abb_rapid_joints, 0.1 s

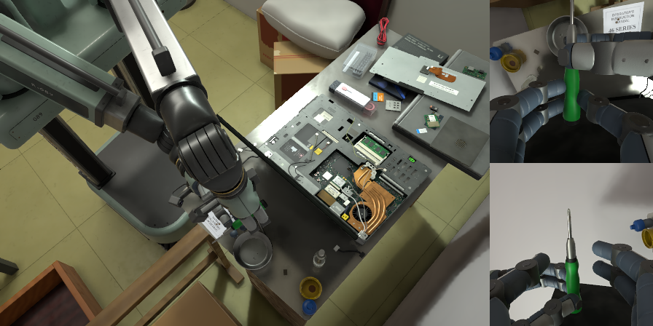R joints -17 61 27 -126 -46 -32, 654 -134 177, 95 -32 4, 11 21 -97, 44, tips 0 -31 146, 12 29 147, -12 30 147. L joints -26 94 256 -9 -93 4, 675 -97 195, 9 13 -99, -92 38 -3, 9, tips 0 13 145, 12 -13 146, -12 -13 147. Torso joints 636. Camera 864 -259 828, -36 32 -87, 78 62 -10
T_ROB_R: MoveAbsJ [-17.1,60.9,26.6,-126.0,-46.4,-31.8], vmax, fine, tool0;
T_ROB_R: g_MoveTo 43.8;
T_ROB_R: Set_thumb [0.0,-31.2,145.8];
T_ROB_R: Set_index [11.5,29.3,146.7];
T_ROB_R: Set_middle [-11.5,30.1,146.8];
T_ROB_L: MoveAbsJ [-26.4,94.3,255.7,-9.2,-93.2,3.6], vmax, fine, tool0;
T_ROB_L: g_MoveTo 9.0;
T_ROB_L: Set_thumb [0.0,13.0,145.0];
T_ROB_L: Set_index [11.5,-13.0,146.2];
T_ROB_L: Set_middle [-11.5,-13.1,146.7];
Set_torso [636.1];

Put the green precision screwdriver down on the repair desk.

T_ROB_R: MoveAbsJ [-17.1,60.8,25.7,-126.0,-46.5,-31.7], vmax, fine, tool0;
T_ROB_R: g_MoveTo 45.6;
T_ROB_R: Set_thumb [0.0,-31.9,145.9];
T_ROB_R: Set_index [11.5,31.1,146.6];
T_ROB_R: Set_middle [-11.5,31.2,146.6];
T_ROB_L: g_MoveTo 0.0;
T_ROB_L: Set_thumb [0.0,-2.5,137.9];
T_ROB_L: Set_index [11.5,-1.0,141.3];
T_ROB_L: Set_middle [-11.5,-0.1,140.8];
